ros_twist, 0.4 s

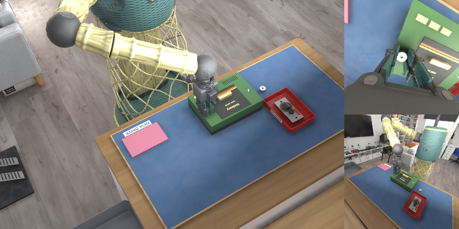R 754 -99 99, -1 0 -100, -7 100 0, 22. Camera 1656 -651 1429, -56 25 -79, 51 85 -9

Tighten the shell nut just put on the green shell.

twist: {linear: {x: -0.001, y: 0.003, z: 0.000}, angular: {x: -0.03, y: 0.00, z: -1.94}}
gripper: {position: 0.014}
